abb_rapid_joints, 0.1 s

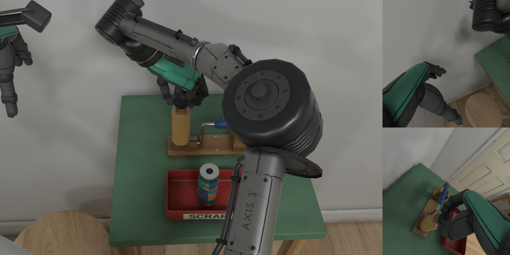R joints 128 27 -124 74 92 -104 132, 597 -262 158, 0 0 -100, -9 -100 0, 27, tips 15 25 125, 25 67 126, 6 66 126, -11 42 56, -22 41 51. L joints 118 25 -76 99 73 -98 71, 522 7 295, 0 0 -100, -100 0 0, 96, tips 15 12 123, 21 -106 124, 4 -106 125, -13 -107 122, -28 -104 102. Torso joints 184. Base. Camera 47 -195 708, 65 -11 -75, -13 -99 3
T_ROB_R: MoveAbsJ [128.5,27.0,-123.7,74.1,91.9,-103.7,131.8], vmax, fine, tool0;
T_ROB_R: g_MoveTo 26.9;
T_ROB_R: Set_thumb [15.5,24.5,124.7];
T_ROB_R: Set_index [24.6,66.7,126.1];
T_ROB_R: Set_middle [6.4,66.2,125.7];
T_ROB_R: Set_ring [-10.5,42.3,56.0];
T_ROB_R: Set_little [-21.9,41.3,51.1];
T_ROB_L: MoveAbsJ [118.1,25.4,-76.1,99.4,72.6,-97.5,70.6], vmax, fine, tool0;
T_ROB_L: g_MoveTo 96.0;
T_ROB_L: Set_thumb [15.1,12.0,123.1];
T_ROB_L: Set_index [21.1,-105.7,124.2];
T_ROB_L: Set_middle [4.0,-106.2,125.3];
T_ROB_L: Set_ring [-12.5,-106.9,121.6];
T_ROB_L: Set_little [-28.1,-104.4,102.2];
Set_torso [184.4];
Set_base [0.0,0.0,0.0];

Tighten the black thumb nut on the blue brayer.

T_ROB_R: MoveAbsJ [133.4,36.1,-124.5,89.9,81.7,-91.4,114.0], vmax, fine, tool0;
T_ROB_R: g_MoveTo 41.2;
T_ROB_R: Set_thumb [15.0,16.4,123.8];
T_ROB_R: Set_index [24.1,75.3,125.1];
T_ROB_R: Set_middle [6.5,75.1,124.6];
T_ROB_R: Set_ring [-10.5,41.3,59.0];
T_ROB_R: Set_little [-21.9,40.3,53.6];
T_ROB_L: MoveAbsJ [118.0,25.3,-76.1,99.3,72.5,-97.5,70.6], vmax, fine, tool0;
